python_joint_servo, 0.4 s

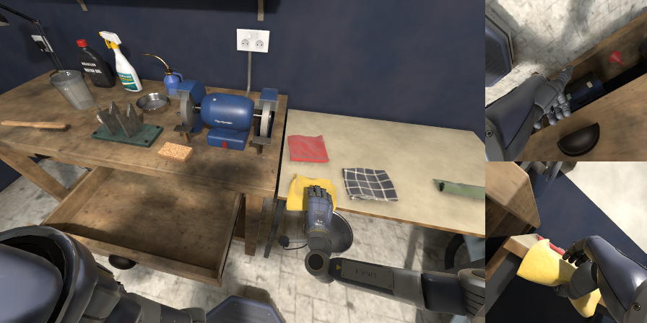R joints 48 54 -138 91 -56 -78 127, 518 -143 797, 79 0 -62, 62 0 79, 48, tips 15 15 125, 21 78 126, 4 79 125, -13 79 121, -27 79 109. L joints 79 -12 36 86 57 -98 67, 156 434 714, 100 9 1, -1 0 100, 0, tips 64 -96 80, 20 -33 103, 5 -36 101, -8 -31 95, -22 -29 72. Torso joints 547. Base. Head 12 48. Camera 109 16 1407, 65 14 -74, 21 -98 0
right.servo_j([0.841, 0.936, -2.410, 1.586, -0.973, -1.359, 2.211])
right.gripper.move(0.048)
right.move_thumb(0.015, 0.015, 0.125)
right.move_index(0.021, 0.078, 0.126)
right.move_middle(0.004, 0.079, 0.125)
right.move_ring(-0.013, 0.079, 0.121)
right.move_little(-0.027, 0.079, 0.109)
left.servo_j([1.380, -0.209, 0.621, 1.504, 0.987, -1.703, 1.167])
left.gripper.move(0.000)
left.move_thumb(0.064, -0.096, 0.080)
left.move_index(0.020, -0.033, 0.103)
left.move_middle(0.005, -0.036, 0.101)
left.move_ring(-0.008, -0.031, 0.095)
left.move_little(-0.022, -0.029, 0.072)
torso.move(0.547)
base.move(0.000, 0.000, 0.000)
head.move(0.209, 0.836)

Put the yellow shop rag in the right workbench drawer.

right.servo_j([0.870, 0.951, -2.430, 1.652, -0.975, -1.384, 2.180])
right.gripper.move(0.036)
right.move_thumb(0.015, 0.020, 0.124)
right.move_index(0.021, 0.073, 0.125)
right.move_middle(0.004, 0.075, 0.125)
right.move_ring(-0.013, 0.072, 0.121)
right.move_little(-0.027, 0.074, 0.109)
left.move_middle(0.005, -0.035, 0.101)
head.move(0.208, 0.837)
